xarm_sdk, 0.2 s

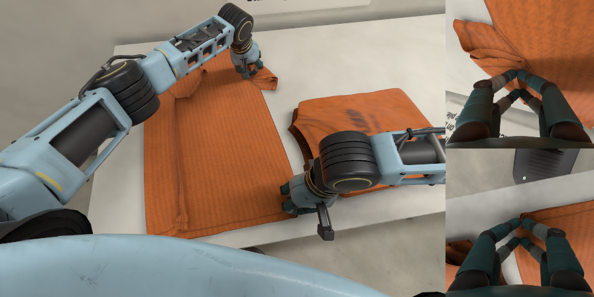R 276 -131 817, 0 0 -100, -20 98 0, 0, tips 19 -6 132, 19 10 131, -19 8 132, -19 -7 133. L 705 40 830, 45 -20 -87, -13 95 -28, 0, tips 18 3 132, 19 -12 133, -19 -5 131, -19 5 131. Base. Head 12 60. Camera 119 13 1295, 48 10 -87, 20 -98 0
right.set_servo_cartesian([276.3, -131.5, 817.0, -179.9, 0.2, -168.7])
right.set_gripper_position(0)
right.move_thumb(18.5, -6.1, 132.2)
right.move_index(18.6, 9.7, 131.4)
right.move_middle(-18.6, 7.8, 131.8)
right.move_ring(-18.6, -7.3, 132.6)
left.set_servo_cartesian([705.2, 40.4, 830.4, -161.9, 23.8, -164.9])
left.set_gripper_position(0)
left.move_thumb(18.5, 3.2, 132.2)
left.move_index(18.6, -11.9, 132.7)
left.move_middle(-18.6, -5.0, 131.5)
left.move_ring(-18.6, 5.4, 131.4)
base.move(0.0, 0.0, 0.0)
head.move(11.6, 60.2)

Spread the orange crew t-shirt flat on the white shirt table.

right.set_servo_cartesian([276.1, -131.1, 817.6, -180.0, 0.2, -168.2])
right.move_thumb(18.5, 10.4, 124.2)
right.move_index(18.6, -11.3, 120.5)
right.move_middle(-18.6, -14.1, 119.9)
right.move_ring(-18.6, 16.5, 119.7)
left.set_servo_cartesian([705.6, 40.6, 834.5, -161.9, 23.8, -164.9])
left.move_thumb(18.5, -12.8, 123.8)
left.move_index(18.6, 12.7, 120.2)
left.move_middle(-18.6, 14.7, 120.0)
left.move_ring(-18.6, -14.3, 120.0)
base.move(-0.1, 0.0, 0.0)
head.move(11.5, 60.2)
